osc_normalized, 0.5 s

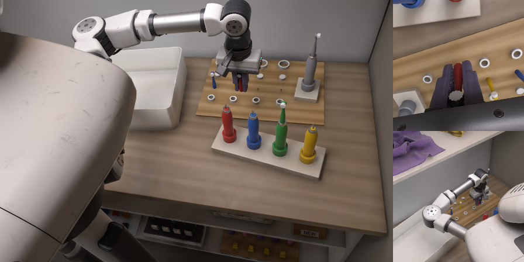R 663 -146 145, 1 -1 -100, -10 100 -1, 12. Base. Camera 52 -391 800, 51 36 -78, 40 -90 -16

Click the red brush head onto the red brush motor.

[-0.422, 0.031, 0.239, 0.004, 0.000, -0.103, 1.00, 0.000, 0.000, 0.000]
